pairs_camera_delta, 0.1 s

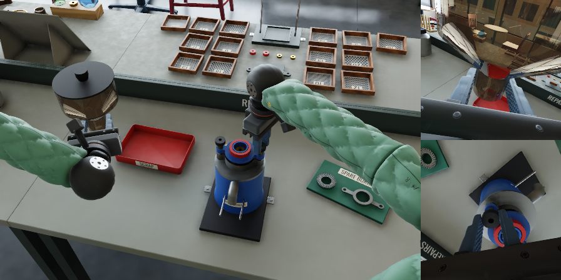R 136 14 1049, 5 69 72, -63 58 -51, 27. L -276 -45 952, -19 -58 79, 98 -17 11, 47. Base. Camera 1016, -4 -69 -72

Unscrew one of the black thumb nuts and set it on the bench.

R: position x=-1 y=+0 z=+2 rotation rx=-1.0 ry=-20.5 rz=-20.5 grip=-27 | L: position x=+0 y=+0 z=+0 rotation rx=+0.1 ry=+0.0 rz=+0.0 grip=-10 | base forward=+0 left=+0 turn_left=+0.0
